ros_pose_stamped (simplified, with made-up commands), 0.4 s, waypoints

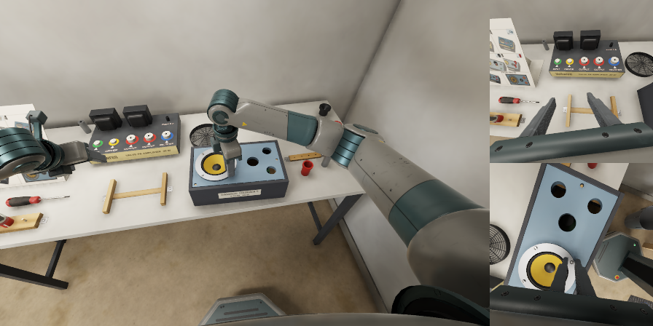R 566 -5 134, 0 0 -100, -97 -24 0, 18. L 586 425 211, 56 14 -82, 24 -97 0, 78. Base. Camera 131 -6 723, 61 -7 -79, -11 -99 0
right_pose: {position: {x: 0.5658, y: -0.0046, z: 0.1340}, orientation: {x: 0.788, y: -0.616, z: -0.001, w: 0.002}}
right_gripper: {position: 0.0177}
left_pose: {position: {x: 0.5857, y: 0.4252, z: 0.2108}, orientation: {x: -0.947, y: -0.115, z: -0.298, w: 0.036}}
left_gripper: {position: 0.0779}
base: {forward: 0.0000, left: 0.0000, turn_left: 0.000}

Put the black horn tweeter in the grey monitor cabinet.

right_pose: {position: {x: 0.6084, y: -0.1394, z: 0.1660}, orientation: {x: 0.840, y: -0.539, z: 0.069, w: 0.017}}
left_pose: {position: {x: 0.5854, y: 0.4252, z: 0.2111}, orientation: {x: -0.947, y: -0.114, z: -0.298, w: 0.036}}
base: {forward: -0.0002, left: 0.0000, turn_left: 0.000}
